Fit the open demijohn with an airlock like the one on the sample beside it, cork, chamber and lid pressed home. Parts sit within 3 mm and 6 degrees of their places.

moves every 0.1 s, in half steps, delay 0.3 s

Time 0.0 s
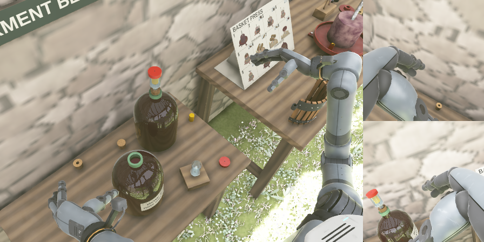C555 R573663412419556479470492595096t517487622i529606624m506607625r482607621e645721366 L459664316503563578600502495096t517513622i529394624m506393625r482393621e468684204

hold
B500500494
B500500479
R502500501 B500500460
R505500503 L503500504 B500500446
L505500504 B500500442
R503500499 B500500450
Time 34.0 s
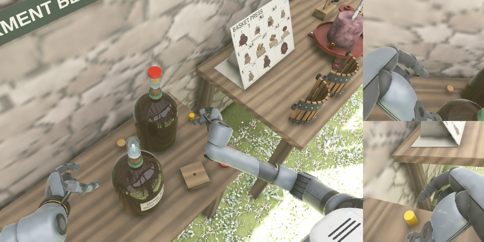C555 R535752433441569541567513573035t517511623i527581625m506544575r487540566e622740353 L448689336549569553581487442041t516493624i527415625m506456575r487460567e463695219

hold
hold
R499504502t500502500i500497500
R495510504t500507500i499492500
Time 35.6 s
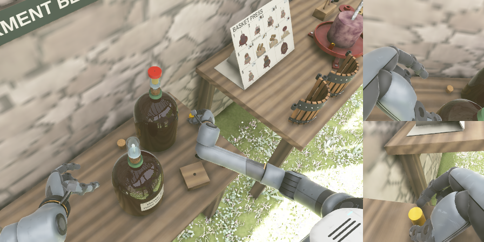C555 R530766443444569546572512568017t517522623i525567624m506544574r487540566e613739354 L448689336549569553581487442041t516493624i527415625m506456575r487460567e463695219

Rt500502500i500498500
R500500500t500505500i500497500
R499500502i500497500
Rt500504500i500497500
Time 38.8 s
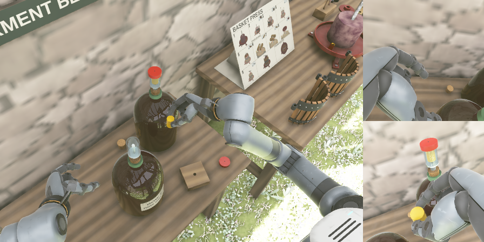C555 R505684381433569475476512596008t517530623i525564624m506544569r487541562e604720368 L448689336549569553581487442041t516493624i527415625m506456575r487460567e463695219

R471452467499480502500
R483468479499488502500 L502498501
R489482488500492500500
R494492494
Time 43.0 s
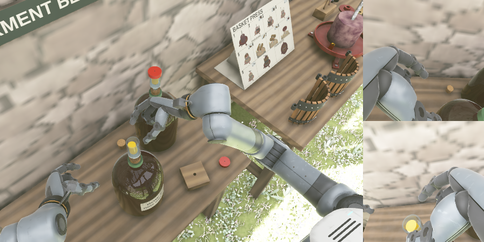C555 R486669361442569457451512586034t517512624i527581625m506544575r487540566e584704367 L448689336549569553581487442041t516493624i527415625m506456575r487460567e463695219

R501496506501496498500t500492500i501508501
R502492511503492495500t500487500i501513500
R504488517509488489500t500488500
R504484519514484485500
R504484519516480482500i500502500
R505486518519478481500
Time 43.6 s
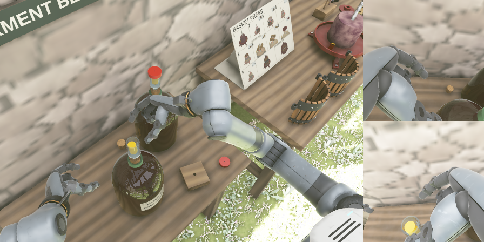C555 R486668362444571456449512585046t517504624i527589626m506544575r487540567e584702367 L448689336549569553581487442041t516493624i527415625m506456575r487460567e463695219

R506490513518480483500
R505494508516484486500
R501496506511488490500
R499498502507492493500
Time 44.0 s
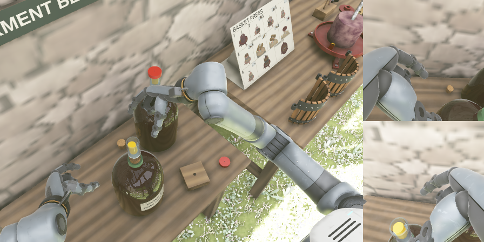C555 R487665366461582459438509578056t517497624i528595625m506544575r487540567e583692369 L448689336549569553581487442041t516493624i527415625m506456575r487460567e463695219

hold
hold
R502502497
R502504489
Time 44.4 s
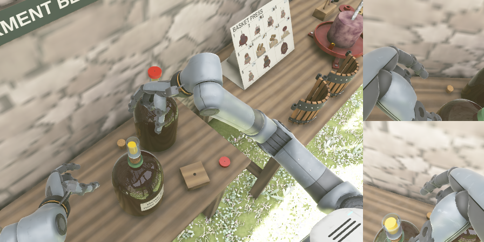C555 R488664368472589463431508572056t517497624i528595625m506544575r487540567e582687369 L448689336549569553581487442041t516493624i527415625m506456575r487460567e463695219

R504508479
R505512470
R506516461
R508518455
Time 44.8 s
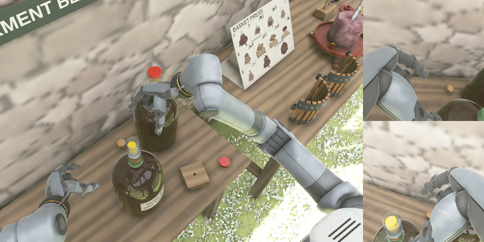C555 R488665367472589463431508572056t517497624i528595625m506544575r487540567e582687369 L448689336549569553581487442041t516493624i527415625m506456575r487460567e463695219

R507520452e503516499
R506518454e513508506
R507518464500498500500e515498510
R506518473e510500507
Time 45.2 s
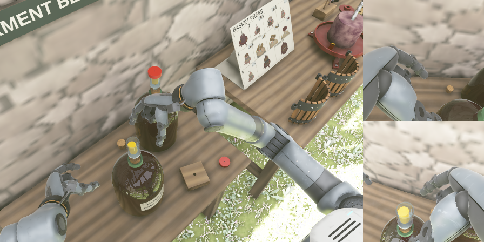C555 R490668359472589464431508572056t517497624i528595625m506544575r487540567e582691368 L448689336549569553581487442041t516493624i527415625m506456575r487460567e463695219

R504518483
R501518491500500500500
R499516497
R500512500
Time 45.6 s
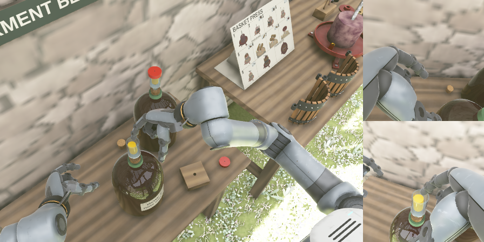C555 R491672350472589464431508572056t517497624i528595625m506544575r487540567e584692370 L448689336549569553581487442041t516493624i527415625m506456575r487460567e463695219

R502508501
R502504501
R500502500
hold
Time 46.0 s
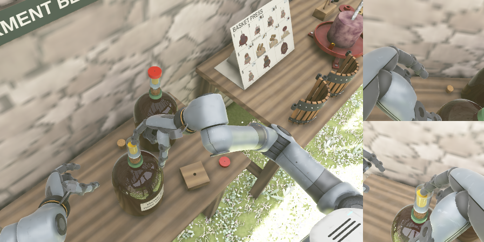C555 R491676349472589464431508572056t517497624i528595625m506544575r487540567e585695370 L448689336549569553581487442041t516493624i527415625m506456575r487460567e463695219

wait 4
R500502500
R500504500
R502504501
R503504499
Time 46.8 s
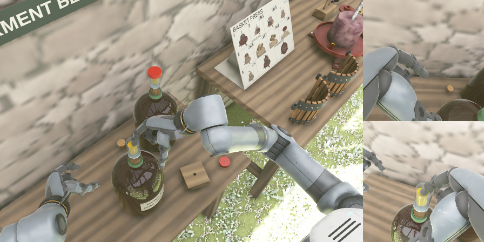C555 R491677349472589464431508572056t517497624i528595625m506544575r487540567e585695370 L448689336549569553581487442041t516493624i527415625m506456575r487460567e463695219

R501504498
R500506500
hold
R500500500
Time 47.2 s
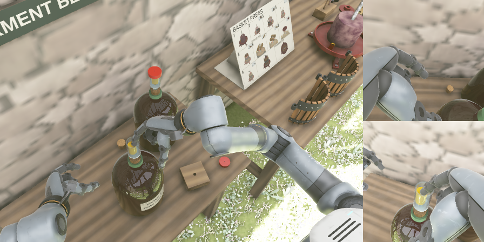C555 R491677349472589464431508572056t517497624i528595625m506544575r487540567e586696370 L448689336549569553581487442041t516493624i527415625m506456575r487460567e463695219

hold
hold
R500500500i500499500
hold
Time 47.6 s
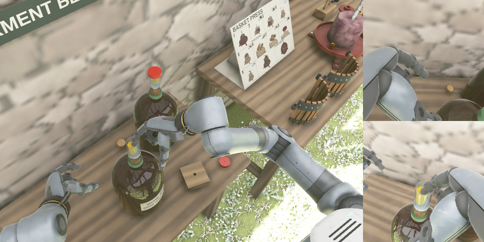C555 R491678349472589464431507572057t517497624i528596625m506544575r487540567e586696370 L448689336549569553581487442041t516493624i527415625m506456575r487460567e463695219

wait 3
R500502500
hold
R500504500499500497500
R502504501
hold
R502504504
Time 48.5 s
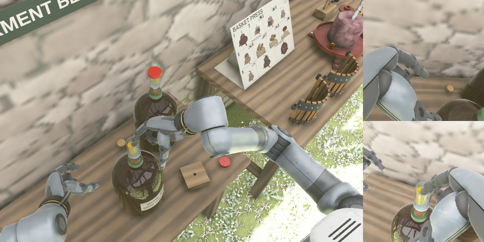C555 R491678349472589464431508572057t517497624i528596625m506544575r487540567e586696370 L448689336549569553581487442041t516493624i527415625m506456575r487460567e463695219

R504504505
R505504503
R505504503498502499500
Ri500498500
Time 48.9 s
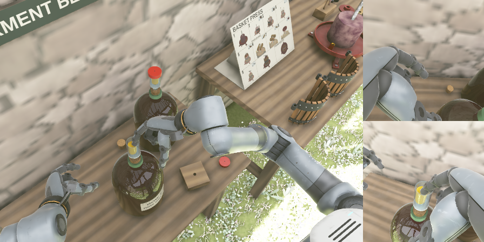C555 R492678350472589464431508572057t517497624i528596625m506544575r487540567e586696370 L448689336549569553581487442041t516493624i527415625m506456575r487460567e463695219

R503502502
R503500502
R502496504
R501490503i500498501
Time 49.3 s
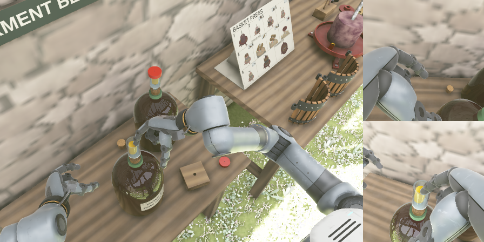C555 R492678350472589464431508572057t517497624i528596625m506544575r487540567e586696370 L448689336549569553581487442041t516493624i527415625m506456575r487460567e463695219

R498482499
R495476497
R493474503i500501500
R491476513
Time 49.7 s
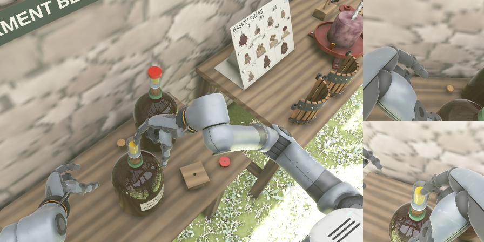C555 R492676350473589463431509572056t517497624i528595625m506544575r487540567e586696370 L448689336549569553581487442041t516493624i527415625m506456575r487460567e463695219

R493478526
R492478538
R492480545
R493482548
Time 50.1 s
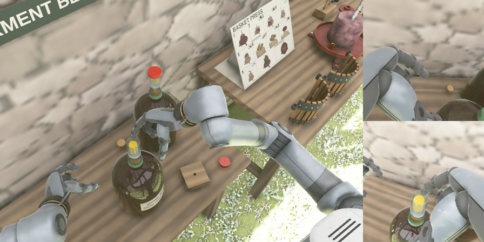C555 R491671352473589463431509572056t517497624i528595625m506544575r487540567e584691370 L448689336549569553581487442041t516493624i527415625m506456575r487460567e463695219

R494482546
R494484542
R495488530
R498492518
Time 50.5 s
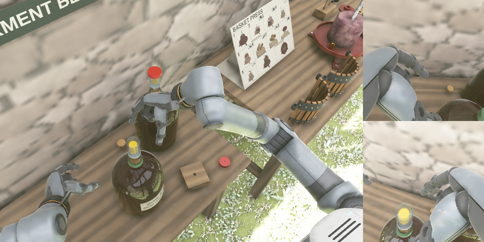C555 R489667362473589463431509572056t517497624i528595625m506544575r487540567e584687370 L448689336549569553581487442041t516493624i527415625m506456575r487460567e463695219

hold
R501500503
hold
hold
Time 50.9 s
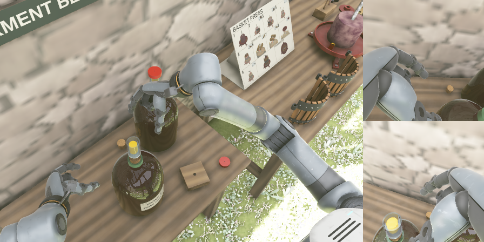C555 R488664368473589463431509572056t517497624i528595625m506544575r487540567e584684371 L448689336549569553581487442041t516493624i527415625m506456575r487460567e463695219

R506508502t500502500i500499500
R516518505500502500500t500507500i499493500
R528532511499504502500t500501500i500499500
R540546516499506502500t500503500i500497500m500500498r500500498
R552562519497508501500t500502500i500498500m500500501r500500501
R560572525497512501500m500500501r500500501
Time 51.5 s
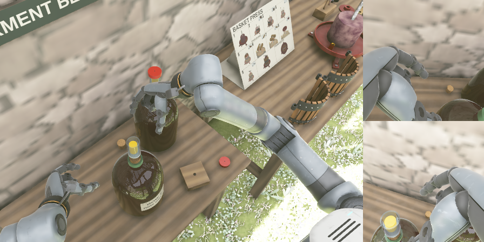C555 R489666368472589464432509573053t517499624i528593625m506544575r487540567e585686371 L448689336549569553581487442041t516493624i527415625m506456575r487460567e463695219

R565580525497512501500t500503500i500497500r500500501
R566582526499512502500t500503500i500497500
R568584527499512502500t500503500i500497500
R567582529497512501500t500503500
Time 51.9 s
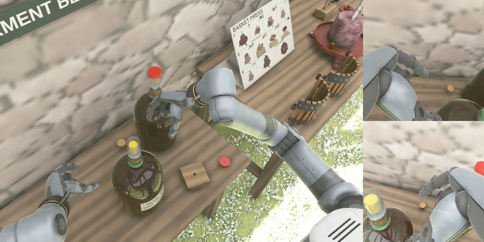C555 R500680373469588464437509577048t517502624i527590625m506544575r487540567e596700374 L448689336549569553580487442041t516493624i527415625m506456575r487460567e463695219

R565582528497512501500i500498500m500500499r500500499
R565584528497512501500t500499500i500500499m500500499r500500499
R567584529499514502500t500500499i500499500e589550465
R568584527499514502500t500503500i500497500m500500498r500500498
